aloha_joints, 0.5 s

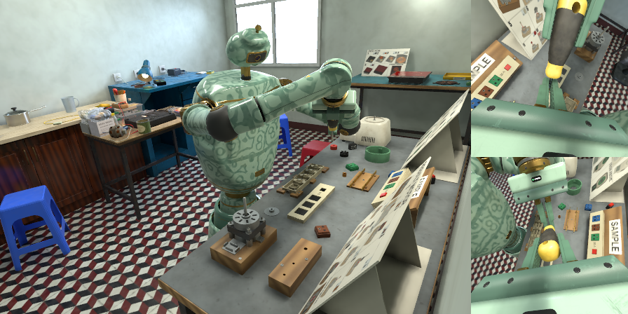R joints 113 26 -79 78 -76 104 -93, 497 -17 312, -35 62 -70, 87 50 0, 32. L joints 73 19 -32 126 118 -133 -113, 467 37 254, 33 -57 -75, -87 -49 0, 5. Torso joints 232. Base. Camera 954 -807 581, -70 60 -39, 67 73 -8
[1.269, 0.334, -0.559, 2.191, 2.059, -2.322, -1.969, 0.05, 1.976, 0.449, -1.370, 1.362, -1.318, 1.808, -1.624, 0.29, 0.232, 0.000, 0.000, 0.000]

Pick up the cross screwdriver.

[1.267, 0.334, -0.556, 2.196, 2.055, -2.320, -1.969, 0.51, 1.975, 0.449, -1.371, 1.360, -1.316, 1.812, -1.628, 0.20, 0.232, 0.000, 0.000, 0.000]
